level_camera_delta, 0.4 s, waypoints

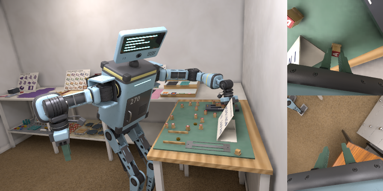R -354 421 693, 1 100 0, 34 0 -94, 36. L 558 594 1301, 7 95 -31, 97 0 23, 19. Base. Camera 633, -3 29 96, 99 11 0

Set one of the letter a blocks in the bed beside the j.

R500500500 L467415509504516498481 B500500500
